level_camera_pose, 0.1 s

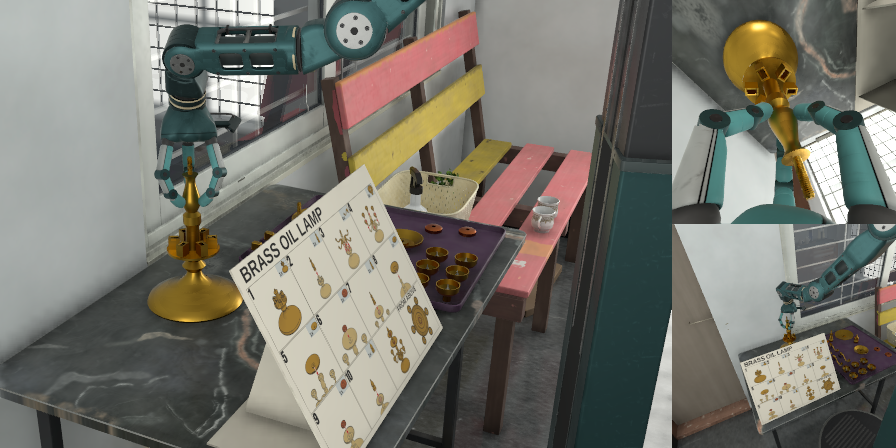R -223 528 1313, 5 96 -29, 20 -29 -93, 27, tips 0 -23 152, 18 10 151, -19 11 151. Base. Camera 718, 1 40 92, 100 -3 0
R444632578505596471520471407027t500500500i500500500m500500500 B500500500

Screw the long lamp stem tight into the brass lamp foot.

R445632578491596473471471409012t500511496i488493494m513492494
